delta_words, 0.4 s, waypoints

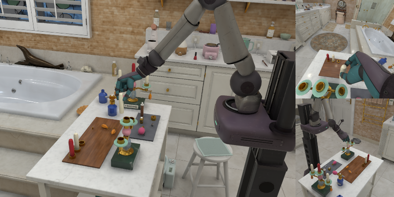R -95 509 1042, -20 89 -42, -91 -1 42, 5, tips 15 34 124, 15 63 126, 6 45 63, -10 43 56, -22 42 51. Base. Camera 1602, 2 44 90, 100 -4 0

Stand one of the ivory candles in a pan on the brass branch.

R right 46 down 16 away 1 ccw 6 close 5t506540478i510455473m500500500r500500500l500500500 B500500500
